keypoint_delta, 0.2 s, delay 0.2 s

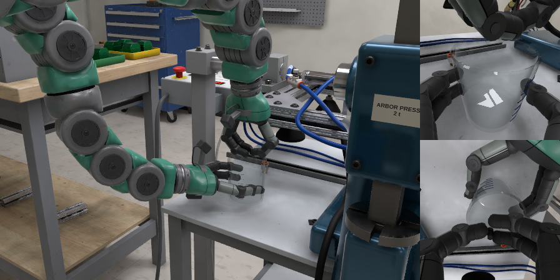R 85 340 825, 10 98 17, -84 -1 55, 2, tips 0 -11 129, 12 6 129, -12 9 131. L 76 403 834, 88 23 42, 44 0 -90, 74, tips 0 49 145, 12 -42 147, -12 -42 147. Camera 445, 0 35 94, 100 0 0

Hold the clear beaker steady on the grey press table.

R492519504503498510511498505t500501499i500500500m500497498 L500500500494500513506500487t500494500i500506500m500506500
